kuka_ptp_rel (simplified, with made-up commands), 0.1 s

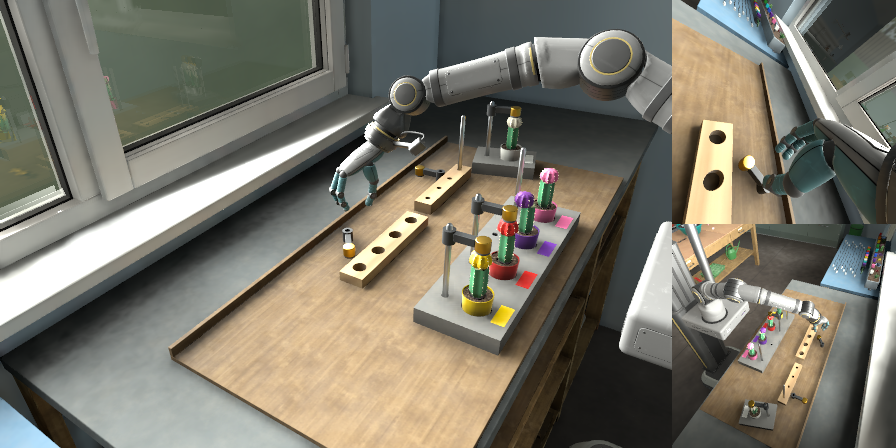R joints 14 61 39 56 -11 42 -40, 656 129 118, -1 0 -100, 70 71 -1, 32, tips 13 17 105, 20 61 105, 5 61 105. Torso joints 537. Base. Camera 149 877 615, 51 -69 -52, -82 -57 -5

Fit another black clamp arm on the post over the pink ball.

PTP_REL {A1 -0.61, A2 0.79, A3 -0.90, A4 -0.06, A5 -0.07, A6 -1.42, A7 1.36}
GRIP(32.1)
